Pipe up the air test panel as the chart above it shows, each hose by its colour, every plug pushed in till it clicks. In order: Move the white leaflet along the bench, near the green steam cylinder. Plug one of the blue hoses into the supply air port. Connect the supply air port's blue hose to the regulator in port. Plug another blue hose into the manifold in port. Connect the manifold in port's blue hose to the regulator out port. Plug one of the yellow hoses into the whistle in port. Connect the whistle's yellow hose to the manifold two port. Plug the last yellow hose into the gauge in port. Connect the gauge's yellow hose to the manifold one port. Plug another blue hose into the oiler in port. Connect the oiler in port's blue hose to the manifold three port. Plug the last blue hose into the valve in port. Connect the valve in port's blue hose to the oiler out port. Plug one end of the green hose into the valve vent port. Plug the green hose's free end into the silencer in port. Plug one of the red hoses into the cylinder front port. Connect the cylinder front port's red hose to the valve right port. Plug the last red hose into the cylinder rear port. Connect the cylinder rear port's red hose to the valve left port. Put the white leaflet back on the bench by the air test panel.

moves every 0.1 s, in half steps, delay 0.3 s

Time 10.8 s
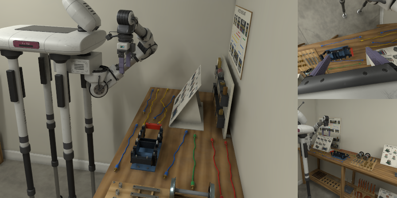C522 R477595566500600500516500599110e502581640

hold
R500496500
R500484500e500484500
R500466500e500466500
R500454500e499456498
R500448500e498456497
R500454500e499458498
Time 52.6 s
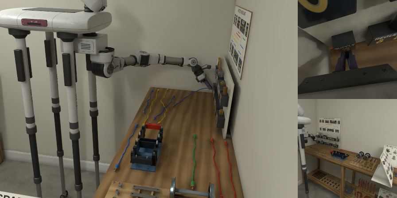C522 R617669724564576489482500402012e493615706

hold
R497498500500500500513
hold
R496498501
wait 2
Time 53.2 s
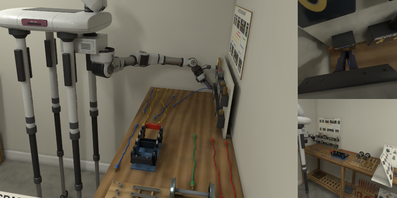C522 R617669724565575489483500402012e492615707

hold
R496494501
R487482502
R476468505500502500500
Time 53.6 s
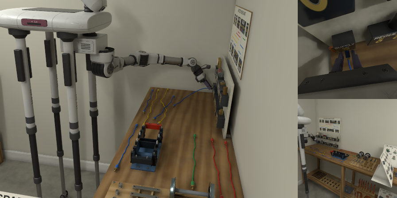C522 R616668724565575489482500402025e492615707

R465458503498504501500
R458458493498514501500
R453468475500530500500
R451478461500542500500
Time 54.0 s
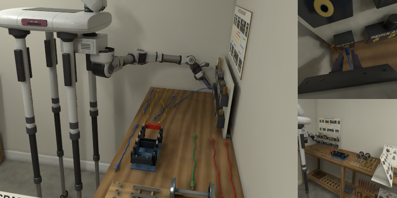C522 R610661725564576487480500402025e487611710

R449486453498550501500
R447490449500552503500
R444492449500554503500
R443494450498554501500
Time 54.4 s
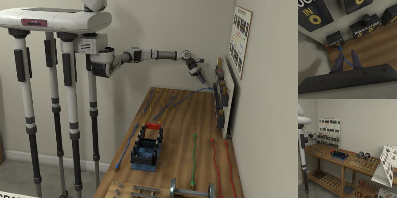C522 R599656716557576468451500413025e479612715

R443498450498554501500
R441498451500554503500
R441500451500554503500
R441502451498554501500
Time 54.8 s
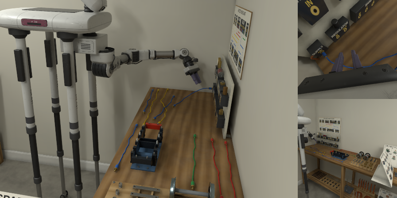C522 R588655707543576451424500435025e476614716

R441504454498554501500
R441508454501554502500
R441510454501554502500
R439510455498554501500
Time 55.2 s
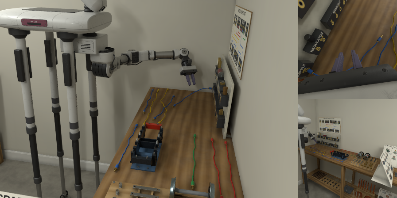C522 R576655697521576438405500469025e476616716

R440512457498554501500
R441514458501554502500
R442516460501552502500
R449524465498546501500
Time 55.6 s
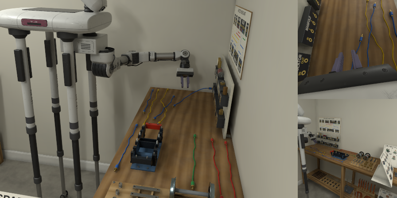C522 R563657688496576436400501508025e477617716

R463534475498536501500
R478538486501522502500
R491536494
R498526497500502500500
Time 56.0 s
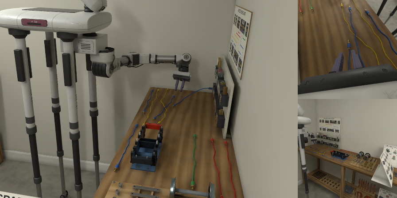C522 R552662680475576441408501540025e478620715

R500514500
hold
hold
hold
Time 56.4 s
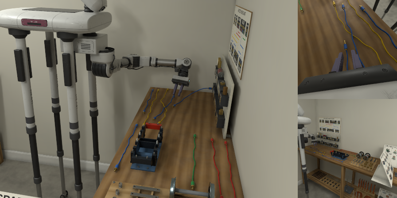C522 R551668680472577442410500544025e478623715

R495516482
R489532464
R485544452500502500500e491518501
R486548449
R489544464
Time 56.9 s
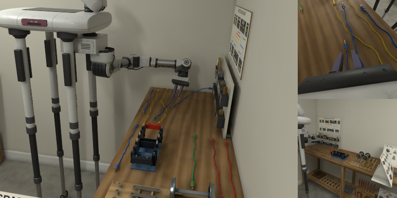C522 R550670677472577442410500544025e477625715

R495536482
R497526492
R498516497
R500510500
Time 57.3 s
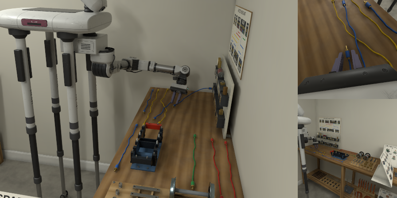C522 R548680668471577443411500545025e476629714

R500510500501500502475
hold
hold
hold
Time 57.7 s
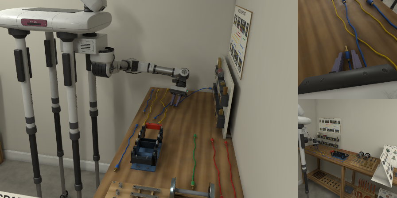C522 R548682668472576442410500545025e476630714

hold
hold
hold
hold
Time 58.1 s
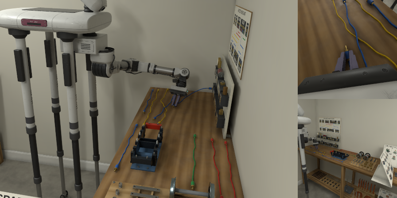C522 R548682668472576442410500544012e476630714

R497494500
R498478501
R505456504500494500500
R513448508500484500500
R528456515499470498500
R541470523499456498500
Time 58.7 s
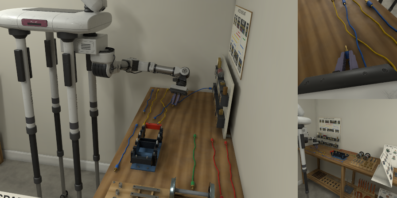C522 R548677668472577442410500543012e476628715

R547478525500448500500
R550480529500446500500
R550484529499446498500
R549486531499446498500
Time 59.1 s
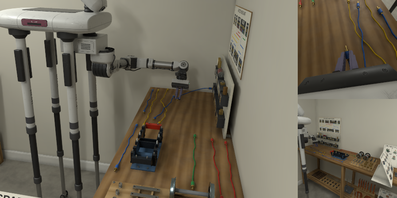C522 R556670672490577437401500515012e472625717

R549486531500448500500
R550488533502448499500
R550492536500446497500
R550492536499446498500e483478507
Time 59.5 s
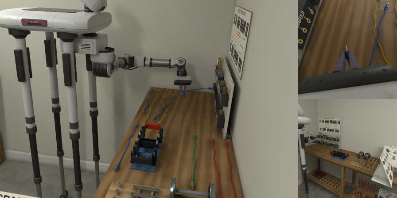C522 R566666679515576437403499475012e468624718

R550494536500448500500e493474505
R548496537502448499500
R548498537502448499500
R548502540502446499500
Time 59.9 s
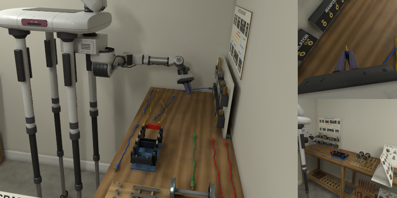C522 R577665686538577448420499440012e465620720

R547504538502446499500
R547506538502448499500
R545508537500450500500
R544508535499454498500
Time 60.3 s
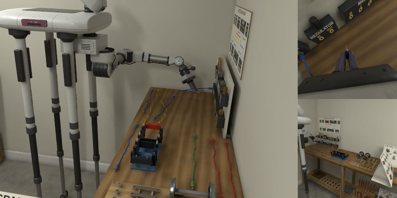C522 R588665695555577468450500413012e466613720

R545510522502466499500
R545512508502482499500
R536512499
R525508497500498500500
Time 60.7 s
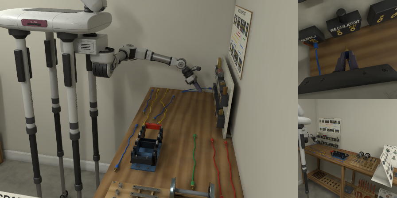C522 R598667702563576487480500402012e473606717

R513502498
R506502498
hold
hold
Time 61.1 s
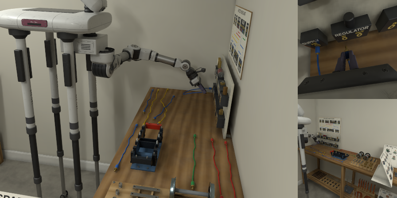C522 R603668701563577489483500401012e478607715

hold
R509500499501500502500
R518500497
R524500495501500502500
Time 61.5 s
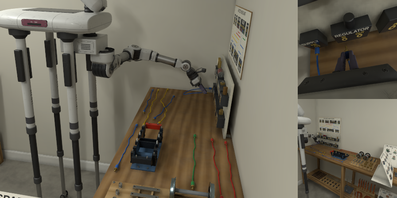C522 R604669701563577489483500401012e479608715

R524500495501502502500
R522500497
R522500497
R520500498
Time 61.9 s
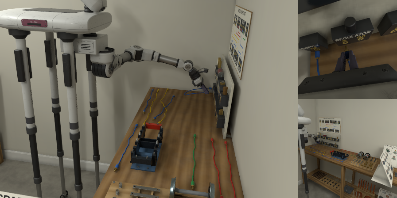C522 R608669700562578489483500401012e483608712

R522500497500498500500
R527500496
R527500496
R525502497
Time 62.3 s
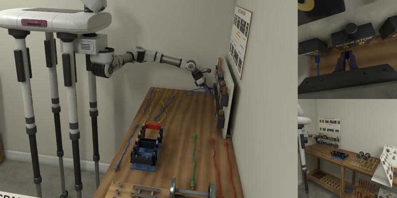C522 R612669700561578489483500402012e487609710

hold
R512500499
R507500500
R503500500
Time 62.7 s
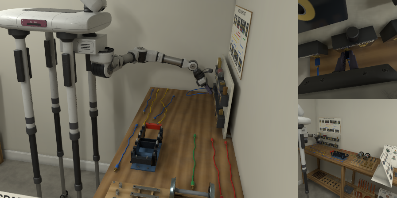C522 R613669700560579489483500401012e489610709

R501500502
R500500500
hold
hold
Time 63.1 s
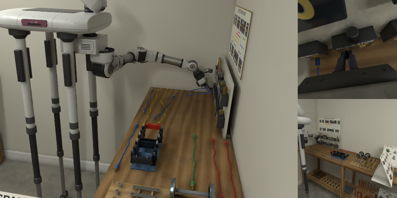C522 R613669700561578489483500401012e488609709

R500500500500500500513
hold
hold
hold
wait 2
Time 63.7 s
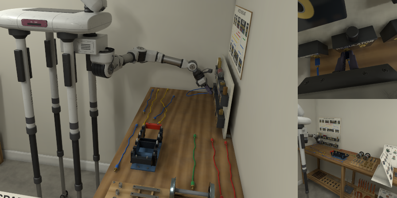C522 R613669700562578490483500401016e488609709

R496494501
R488482504
R476466505500502500500
R466454500500504500500
